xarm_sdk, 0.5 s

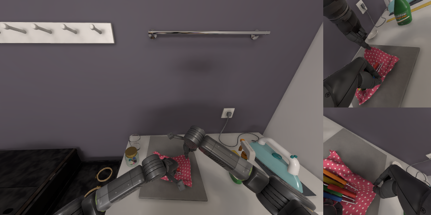R 525 -118 305, -14 3 -99, 97 -19 -14, 0, tips 13 39 124, 17 52 126, 6 45 63, -10 43 56, -22 42 51. L 423 -32 266, 3 -2 -100, -83 56 -3, 0, tips 14 -38 126, 17 -49 125, 6 -44 73, -10 -40 65, -22 -39 58. Base. Camera 94 3 821, 89 4 -45, 4 -100 0
right.set_servo_cartesian([525.2, -117.5, 304.6, -171.9, -0.1, 79.2])
right.set_gripper_position(0)
right.move_thumb(12.9, 38.8, 124.3)
right.move_index(16.7, 51.6, 125.6)
right.move_middle(6.4, 44.8, 62.9)
right.move_ring(-10.0, 43.4, 55.7)
right.move_little(-21.9, 41.7, 50.6)
left.set_servo_cartesian([423.4, -31.9, 266.4, -178.1, 0.0, -124.2])
left.set_gripper_position(0)
left.move_thumb(13.7, -38.1, 126.0)
left.move_index(17.0, -49.5, 124.9)
left.move_middle(6.3, -43.6, 73.2)
left.move_ring(-9.9, -40.2, 64.7)
left.move_little(-21.6, -39.1, 58.5)
base.move(0.0, 0.0, 0.0)

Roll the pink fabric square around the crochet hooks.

right.set_servo_cartesian([525.2, -117.6, 304.7, -171.9, -0.1, 79.2])
right.set_gripper_position(2)
right.move_thumb(16.4, 54.5, 118.6)
right.move_index(19.5, 37.3, 120.0)
right.move_middle(6.4, 44.5, 63.0)
right.move_ring(-10.0, 43.0, 55.8)
right.move_little(-21.2, 40.9, 51.2)
left.set_servo_cartesian([414.9, -31.0, 267.7, -180.1, 0.1, -124.1])
left.move_thumb(16.9, -60.0, 119.0)
left.move_index(20.0, -33.2, 118.1)
left.move_middle(6.3, -43.7, 67.2)
left.move_ring(-9.8, -40.1, 58.8)
left.move_little(-20.7, -39.8, 54.6)
base.move(0.1, 0.0, 0.0)
